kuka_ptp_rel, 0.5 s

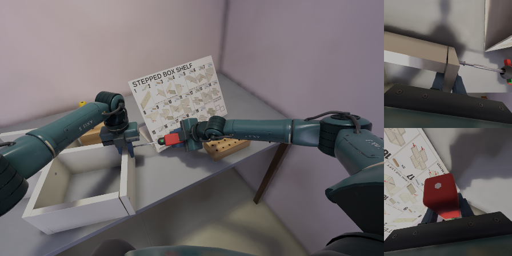R joints 58 47 -84 90 -124 22 138, 585 -150 80, 61 50 -62, -75 9 -66, 42. L joints 74 -1 -83 41 -104 86 33, 571 27 84, -6 1 -100, -15 -99 0, 18. Torso joints 403. Base. Head -22 42. Camera 106 -32 578, 69 -28 -67, -37 -93 0

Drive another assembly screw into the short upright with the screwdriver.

R: PTP_REL {A1 -0.15, A2 -0.23, A3 0.20, A4 -0.03, A5 -0.39, A6 0.18, A7 0.28}
R: GRIP(31.8)
L: GRIP(0.0)
